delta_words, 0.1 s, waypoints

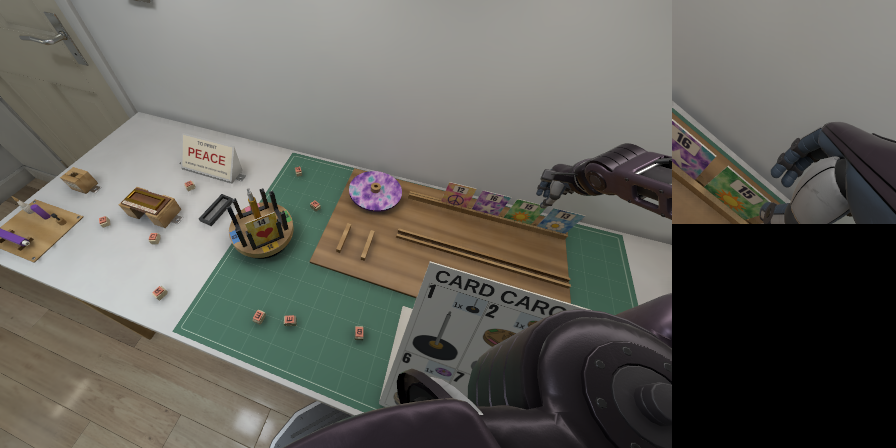R 459 510 442, 0 100 0, 35 0 94, 22, tips 12 22 104, 20 56 106, 5 57 106, -8 34 55, -18 33 50. Base. Head -26 54. Camera 1427, 0 81 59, 100 0 0

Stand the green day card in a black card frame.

R down 2 close 7t500505500i500494500m500494500r500500500l500500500 B500500500 E501500
